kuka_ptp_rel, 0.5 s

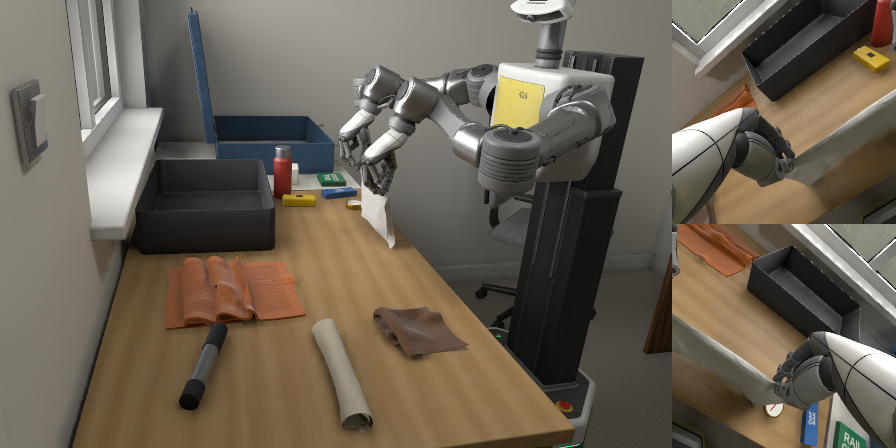R joints 64 55 -57 139 64 -100 92, 509 -135 152, -25 0 -97, 97 -2 -25, 0, tips 18 48 132, 26 61 136, 6 58 134, -11 46 60. L joints 68 51 -61 136 64 -98 92, 516 98 152, -25 1 -97, -97 3 25, 0, tips 18 -48 132, 26 -61 136, 8 -58 134, -11 -47 60. Torso joints 642. Base. Camera 963 1309 551, -25 -90 -36, -97 24 5

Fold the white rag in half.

R: PTP_REL {A1 -1.32, A2 -1.08, A3 -1.41, A4 -4.32, A5 -2.48, A6 2.31, A7 -3.24}
L: PTP_REL {A1 -1.21, A2 -1.12, A3 -1.35, A4 -4.83, A5 -1.60, A6 2.41, A7 -3.85}
L: SET_middle({middle_x -0.5, middle_y 0.9, middle_z 0.3})
